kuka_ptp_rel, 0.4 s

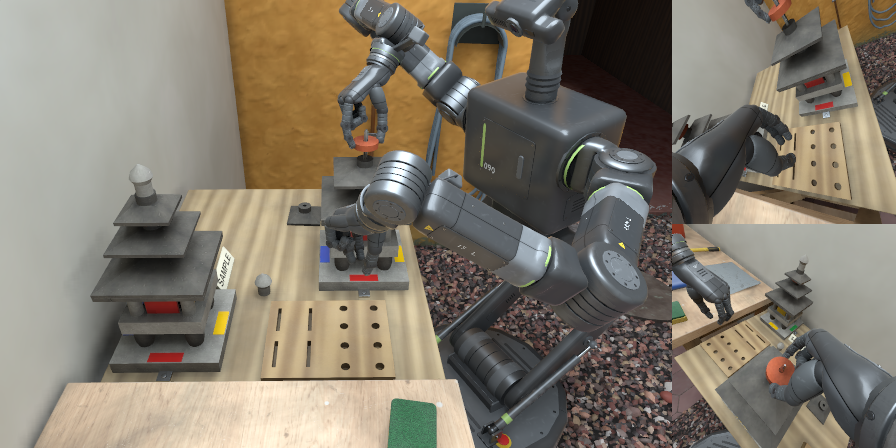R joints 147 43 -101 122 98 -70 93, 406 -70 294, 1 34 -94, 100 -7 -1, 28, tips 16 19 125, 15 77 125, 7 45 63, -10 43 56, -22 42 51. L joints 94 36 -59 76 108 -92 -44, 535 149 196, 0 0 -100, -2 100 0, 20, tips 15 -29 125, 23 -64 125, 7 -64 125, -10 -40 66, -21 -39 59. Torso joints 215. Base. Camera 857 695 700, -37 -74 -56, -89 45 0

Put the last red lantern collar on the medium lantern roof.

R: PTP_REL {A1 -1.93, A2 0.40, A3 -1.11, A4 2.58, A5 -3.49, A6 1.41, A7 2.52}
R: GRIP(12.3)
L: GRIP(20.3)
